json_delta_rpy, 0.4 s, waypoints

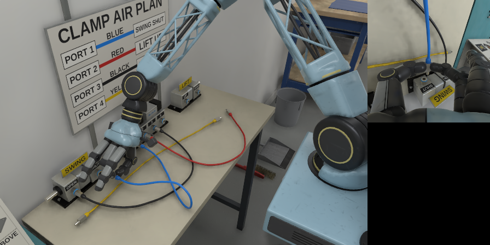R 616 280 60, -2 57 -82, -3 82 57, 6, tips 0 -17 158, 30 97 175, 0 12 161, -30 97 175. Camera 90 716 726, 44 -68 -58, -84 -54 0

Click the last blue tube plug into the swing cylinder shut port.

{"arm": {"position": {"x": 14.5, "y": 3.3, "z": -17.5}, "rotation": {"roll": 0.1, "pitch": -0.4, "yaw": -0.3}, "grip": 0.00, "thumb": {"thumb_x": 0.0, "thumb_y": 14.8, "thumb_z": -9.1}, "index": {"index_x": 0.0, "index_y": -1.3, "index_z": 0.2}, "middle": {"middle_x": 0.0, "middle_y": -24.1, "middle_z": -17.0}, "ring": {"ring_x": 0.0, "ring_y": -1.5, "ring_z": 1.2}}}
